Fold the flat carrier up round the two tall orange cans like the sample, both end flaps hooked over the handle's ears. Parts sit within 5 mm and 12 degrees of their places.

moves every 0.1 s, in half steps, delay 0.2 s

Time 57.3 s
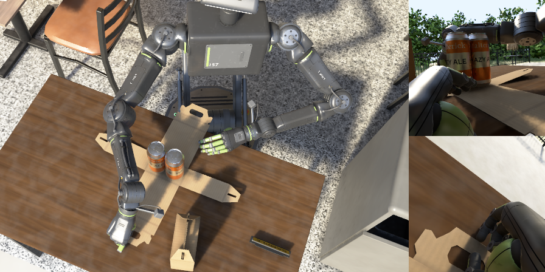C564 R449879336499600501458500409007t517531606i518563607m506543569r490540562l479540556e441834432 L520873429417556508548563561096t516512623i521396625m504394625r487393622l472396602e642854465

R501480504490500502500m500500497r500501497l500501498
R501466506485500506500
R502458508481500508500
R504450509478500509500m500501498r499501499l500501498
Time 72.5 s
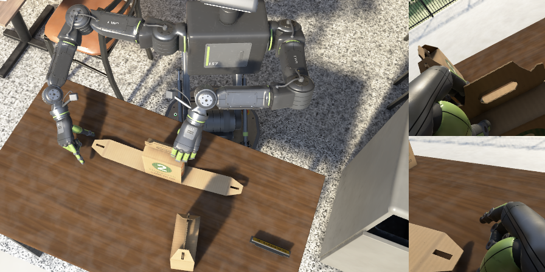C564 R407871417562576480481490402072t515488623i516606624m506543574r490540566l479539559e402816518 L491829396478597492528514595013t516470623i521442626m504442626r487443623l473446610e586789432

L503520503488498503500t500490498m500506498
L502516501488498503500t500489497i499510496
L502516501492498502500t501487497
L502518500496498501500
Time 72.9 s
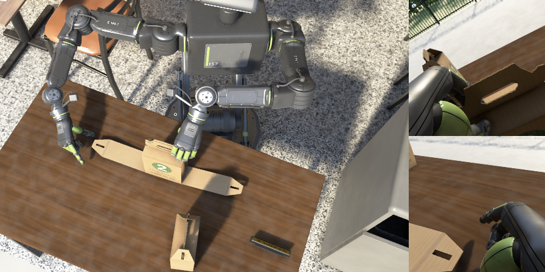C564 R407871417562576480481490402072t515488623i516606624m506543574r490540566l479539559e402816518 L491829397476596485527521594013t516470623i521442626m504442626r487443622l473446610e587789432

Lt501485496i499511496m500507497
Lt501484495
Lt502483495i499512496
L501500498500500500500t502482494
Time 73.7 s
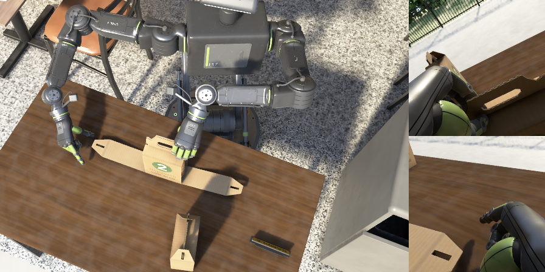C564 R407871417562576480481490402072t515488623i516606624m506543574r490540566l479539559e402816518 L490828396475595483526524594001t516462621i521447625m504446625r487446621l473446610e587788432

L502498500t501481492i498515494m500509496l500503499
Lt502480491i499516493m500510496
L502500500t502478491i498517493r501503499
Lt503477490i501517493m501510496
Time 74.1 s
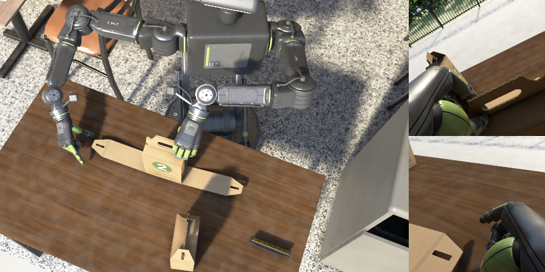C564 R407871417562576480481490402072t515488623i516606624m506543574r490540566l479539559e402816518 L490828397475595483526524594000t516461622i519448625m504447625r487446621l473450609e587788432

Lt503475489i499518493
hold
hold
L502498500
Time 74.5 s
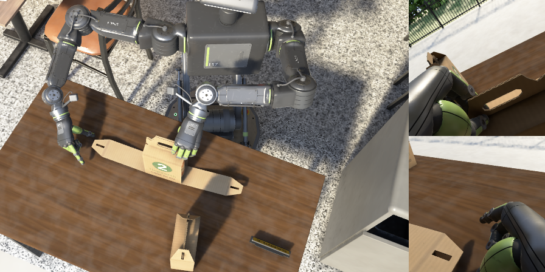C564 R407871417562576480481490402072t515488623i516606624m506543574r490540566l479539559e402816518 L491827396475595482526524594000t517462622i523449626m504448626r488447621l473451609e587788432

hold
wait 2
Lt502481492i499513494m500508496r500502499
Lt501493498i499505498m500503499r500501500
Lt500501500i499499500m500499500r500499500l500499500
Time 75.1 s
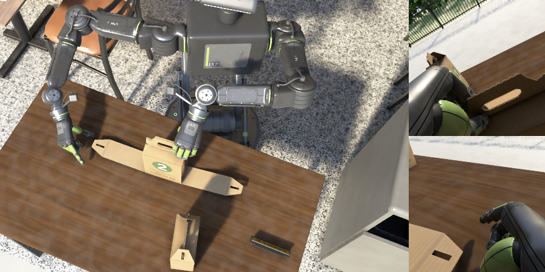C564 R407871417562576480481490402072t515488623i516606624m506543574r490540566l479539559e402816518 L491827396475595483526524594000t516462623i521449626m504448626r488447621l473451609e587788432

Lt500503500i499497500m500497500r500496500l500496500
L502500501t500505500i500493501m500494500l500495500
Lt499514501i500483499m500486499r500490500l499484501
Lt499517501i500483498m501486499r500491500l499483500
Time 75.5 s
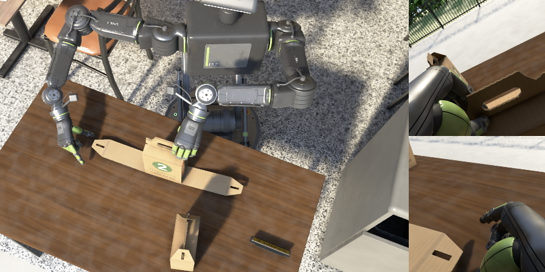C564 R407871417562576480481490402072t515488623i516606624m506543574r490540566l479539559e402816518 L491827396475595482526524594004t516464623i521446626m504445626r488444621l473449609e587788432

Lt499517501i499488498m501487498r500491500l500486500
Lt499512501i500498500m500496500r500494500l501493500
Lt499501501i500503501m500501500r500499500
Lt500487499i500502500m500503500l500501500
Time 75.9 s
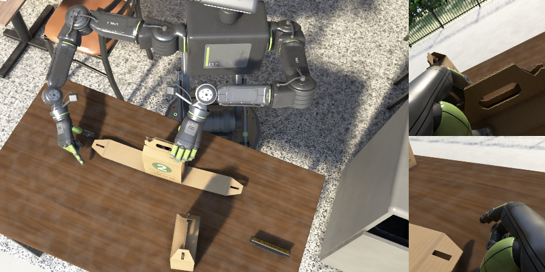C564 R407871417562576480481490402072t515488623i516606624m506543574r490540566l479539559e402816518 L491827396475595482526524594034t515479624i521430625m504431625r488435621l472433609e587788432

Lr500501500
Lt501487498
L501498498507500496500m500501500l500501500
L503496493515502494500i500501500
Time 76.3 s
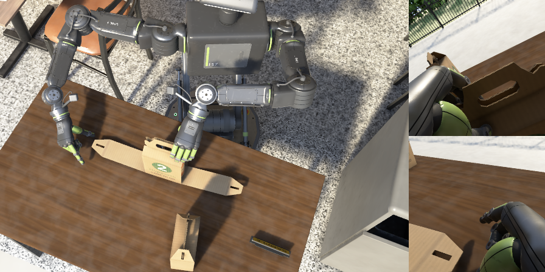C564 R407871417562576480481490402072t515488623i516606624m506543574r490540566l479539559e402816518 L491827397475595482526524594027t515474624i521431625m504432625r488433621l473432609e587788432

R502498500 L502486491517502494500t500496500
L503476493516502496500m500501500l500501500
L501478498t500497500i500501500
L502488501502500500500t500495499i500502500m500502500l500502500
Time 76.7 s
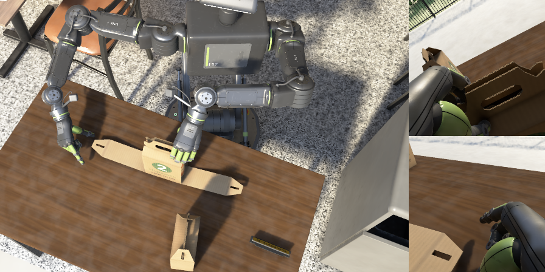C564 R407871417562576480481490402072t515488623i516606624m506543574r490540566l479539559e402816518 L491826396479597491527515595023t516470623i521432625m504432625r488433621l473433609e586787432

L502496501t500494499i500503500m500503500r500501500
Lt500493498i500503499m500503499l500502500
Lt500492498i500503499m500504499l500502500
Lt501492498i500504499r500501500
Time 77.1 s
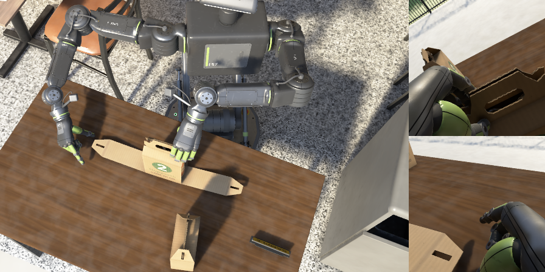C564 R407871417562576480481490402072t515488623i516606624m506543574r490540566l479539559e402816518 L491824396480598495528511595018t516467623i521434625m504434625r488433621l473434609e585786433

Lt501491498
Lt501491497i500504499m500503499r500501500l500501500
Lt501490497i500505499m500504499r500501500l500501500
Lt501489497r500502500l500502500
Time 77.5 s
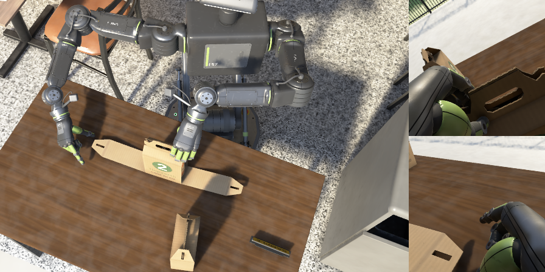C564 R407871417562576480481490402072t515488623i516606624m506543574r490540566l479539559e402816518 L491824396480598495528511595013t516464623i521437624m504436625r488435621l473436609e585786433

Lt501489497i500506499m500504499
Lt501487496i500507498m500505499
Lt501486495i499508498m500506498r500502499l500501500
Lt501485494i499509497m500506498l500502500
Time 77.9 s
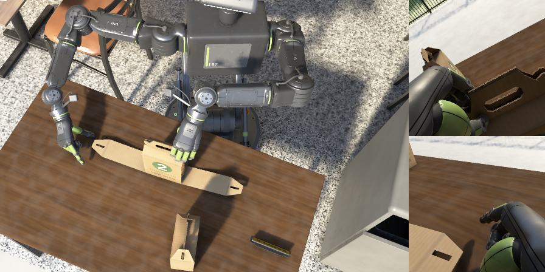C564 R407871416562576480481490402072t515488623i516606624m506543574r490540566l479539559e402816518 L491824396480598495528511595010t516462623i521438624m504437625r488436621l473438609e585787433

Lt502484494m500507498
Lt502483493i500509497
Lt502482493i500510497
Lt502484494i500509497l500501500
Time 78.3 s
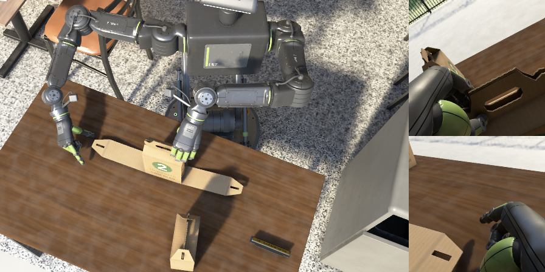C564 R407871416562576480481490402072t515488623i516606624m506543574r490540566l479539559e402816518 L491824396480598495528511595007t515461623i520439624m504439625r488438621l473440609e585787433

Lt501487495i500508498
Lt501490496i500507498
Lt501492497i500505498m501504498r500499501
Lt501486495i499508497m501506498r500500501
L502496501502500501500t502479491i499512496m501508497r500501500
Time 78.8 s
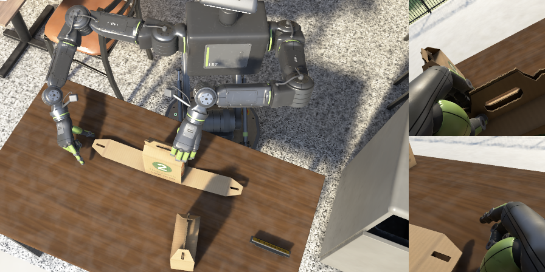C564 R407871416562576480481490402072t515488623i516606624m506543574r490540566l479539559e402816518 L491824396480598495528511595006t515461623i521440625m504440625r488438621l473441609e585787433

L503502503t503476489i499513495r500503499
L502506501500500500500i500514495m500509496r500503499l499502500
L502510501498500500500t503479491m500509496
L503514503496500501500t502482493i500512496l500502500
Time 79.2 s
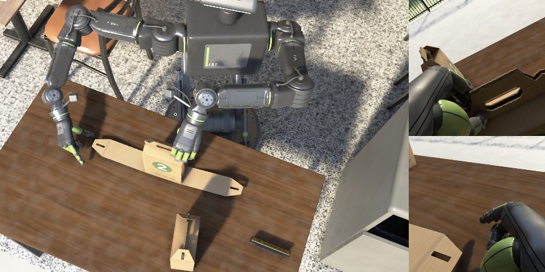C564 R407871416562576480481490402072t515488623i516606624m506543574r490540566l479539559e402816518 L491825396480598496528510595003t516458622i521441624m505441625r488439621l473441609e585787432

L501520504496500501500t502485493i499510496m500507497
L501526504496500501500t500493498i499506498m500504499
L500532502496500499500t500495498r500499501
L500534502496498499500t500494498
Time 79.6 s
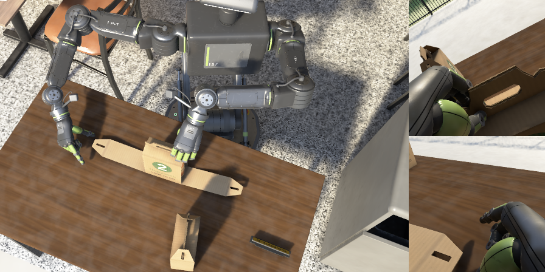C564 R408871417562576480481490402072t515488623i516606624m506543574r490540566l479539559e402816518 L491827396479597493528512595000t516456622i522442624m504442624r488440620l473443609e586788432

L500530502
L502522501500500500500t500495498r500501500
L502516501
L502516501
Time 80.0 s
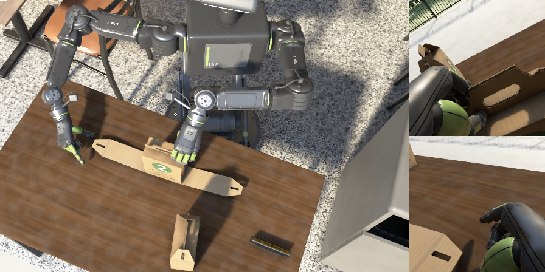C564 R407871417562576480481490402072t515488623i516606624m506543574r490540566l479539559e402816518 L491831396478597490527516595000t516457622i521442624m504442625r488439621l473443609e586790431

hold
hold
R510500479500496502500 Lt501493498i499507498r500501500
R519498460502492501500
R523476460502492501500
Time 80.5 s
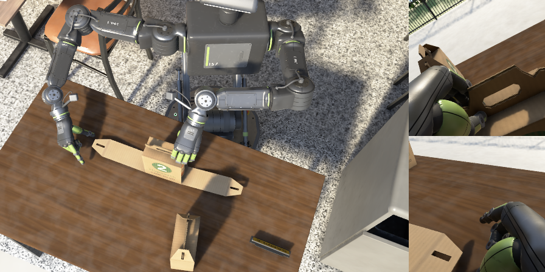C564 R407871416562576480481490402072t515488623i516606624m506543574r490540566l479539559e402816518 L491832396478597489527517595000t516457622i521442624m504443625r488440621l473443609e586790431

R524448470 Lt501490496i500509496m500505498r500502499
R528420481500498500500 Lt502482491i500513494m500507497r500503499
R536404487 Lt502481491i500514494m500508497
R544400488 L503512503498500500500t502481491
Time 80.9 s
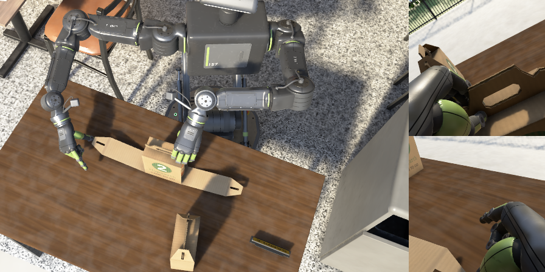C564 R412864409562577484485491401072t515488623i516606624m506543574r490540566l479539559e400815512 L491832396478597489527517595000t516456622i521443624m504443624r488441621l473443609e586790431

R556406485 L503510505492500502500i499514494
R567416480 L504506507488500503500
R576426476 L504504507488498503500
R586436474 L503504505
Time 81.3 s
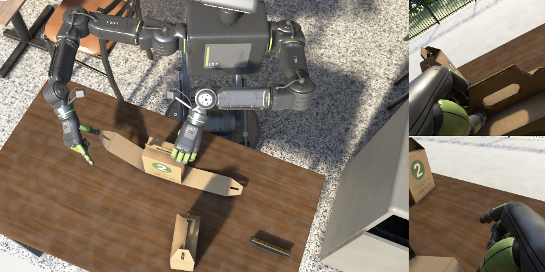C564 R420846406562577484486491401072t515488623i516606624m506543574r490540566l479539559e400812512 L491832396477596486527520594000t516456621i521443624m504443625r487442621l473443609e587790431

R592446472 L503506503498500500500
R598458473 L502506501t502483492r500503499
R600468472500502500500
R587476477
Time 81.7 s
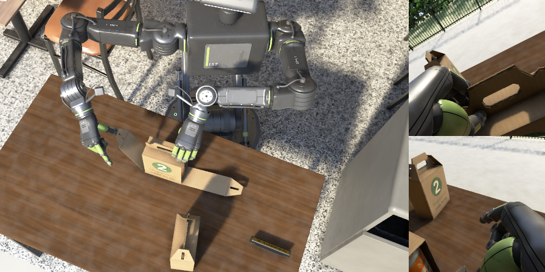C564 R441831399562577484486491401072t515488623i516606624m506543574r490540566l479539559e400811505 L491831397475595480527527593000t516456621i521443624m504443625r487442621l473443609e588789432

R568484484
R539490493
R516496498 Lt501484493r501503499
hold
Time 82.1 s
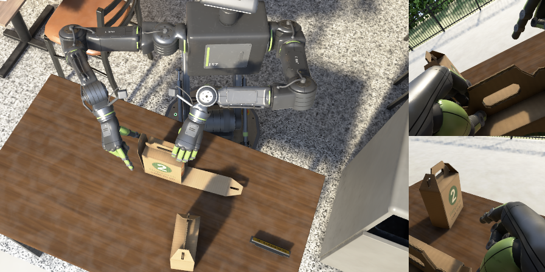C564 R456826394562577483485491402072t515488623i516606624m506543574r490540566l479539559e400812493 L491831397475595480527527593000t516456621i521443624m504443625r487442621l473443609e588789432

hold
hold
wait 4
L503506505494498501500
L504506509488498503500
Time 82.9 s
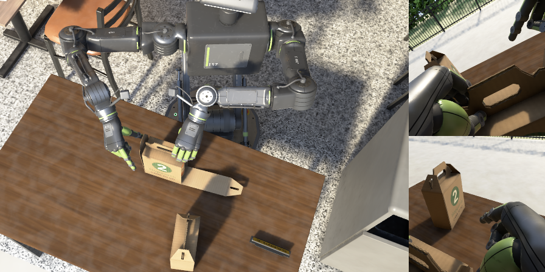C564 R458826393562577483485491402072t515488623i516606624m506543574r490540566l479539559e400812492 L491831397475595480527527593000t516456622i521443624m504443625r488442621l473443609e588789432

L504506509490500502500t501485493m501508496
hold
hold
hold
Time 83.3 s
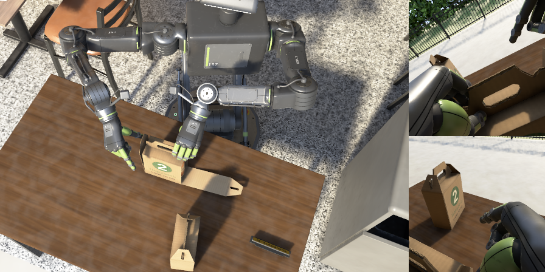C564 R458826393562577483485491402072t515488623i516606624m506543574r490540566l479539559e400812492 L491831397473593474526533591000t516456622i521443624m504443625r488442621l473443609e589789432

R504500501 Lt501484493i499515494
R508500500
R513498501
R515496501
R512496499 L502506501
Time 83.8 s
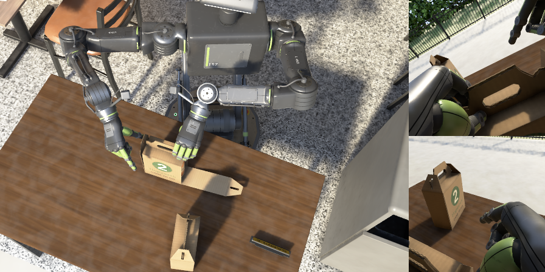C564 R459826393562577483484491402072t515488623i516606624m506543574r490540566l479539559e400812492 L491831397473593474526533591000t516456622i520443624m504443625r488442621l473443609e589789432

R512496497
R510496498
R512498497 Lt501485494i500514494
R512498497
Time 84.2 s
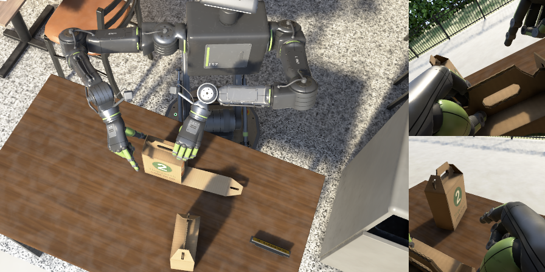C564 R461826393562577483485491402072t515488623i516606624m506543574r490540566l479539559e400813490 L491831397473593474526533591000t516456622i520443624m504443625r488442621l473443609e589789432

R512498499
R512500499t502501500
R512500497 Lt500486494
R512502497
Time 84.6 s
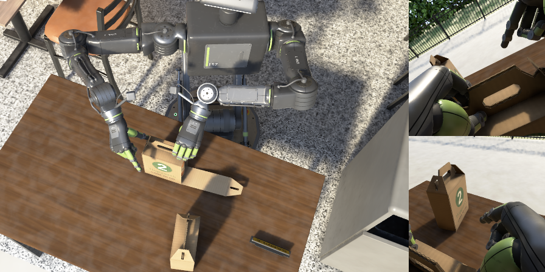C564 R463826392562577483485491402072t513487623i516606624m506543574r490540566l479539559e400813489 L491831397473593474526533591000t516456622i521443624m504443625r488442621l473443609e589789432

Rt503501501
Rt504502501
hold
Rt505502501
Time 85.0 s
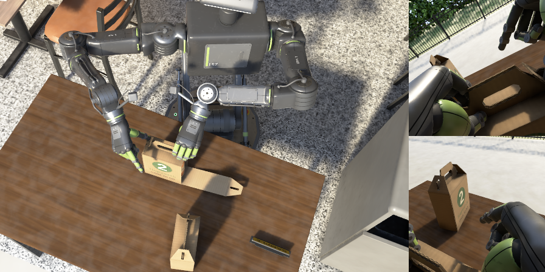C564 R464826392562577483485491402073t513487622i516606624m506543574r490540566l479539559e400813487 L491831397473593474526533591000t515456622i521443624m504443625r488442621l473443609e589789432

Rt505502501
hold
Rt505503501 L502498501500500500500t500487495
hold
Rt505503501
L502500501
Rt505504501 Li500512494m500506497
Lt500494498i500506498m500503499r500501499
Lt500501500i500499500m500499500r500499500
